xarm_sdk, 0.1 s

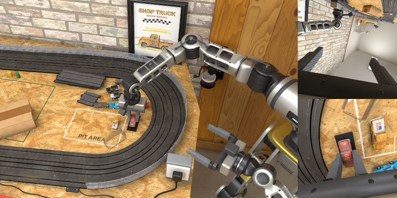R 423 -524 28, 0 0 -100, 70 -71 0, 24. L 383 -153 273, 33 -94 0, 94 33 0, 110. Camera 832 222 1083, -37 -56 -74, -83 55 0
right.set_servo_cartesian([423.0, -523.9, 28.4, -179.9, 0.1, 44.5])
right.set_gripper_position(185)
left.set_servo_cartesian([383.5, -152.7, 272.5, 95.9, 89.9, 25.3])
left.set_gripper_position(850)

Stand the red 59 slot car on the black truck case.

right.set_servo_cartesian([422.4, -524.7, 22.4, -179.9, 0.1, 44.5])
right.set_gripper_position(139)
left.set_servo_cartesian([383.3, -152.8, 272.7, 86.0, 89.9, 15.5])
